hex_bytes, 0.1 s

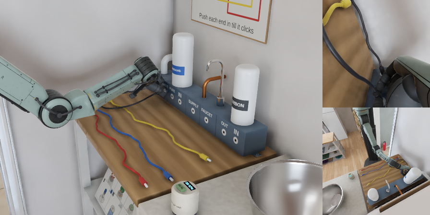R 1 573 1394, 53 77 37, -41 -15 90, 1, tips 17 41 128, 24 68 131, 8 54 75, -14 52 67. Base. Camera 1465, 0 41 91, 100 0 0

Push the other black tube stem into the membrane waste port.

7D480681F80480680BFFF80280E7F78027F37F3800800800800800800800800800
